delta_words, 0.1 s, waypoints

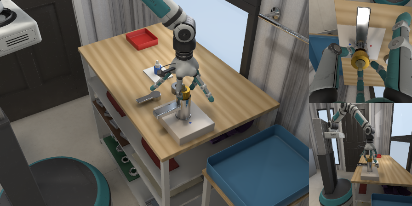R 74 769 965, 0 100 0, 35 0 94, 58, tips 0 -37 146, 109 -35 133, 22 30 146, -22 30 146, -112 -36 130. Base. Camera 937, -3 65 76, 100 4 0

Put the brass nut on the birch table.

R right 0 cw 14 close 13t500507500i504499496m495493500r505494500l500500500 B500500500
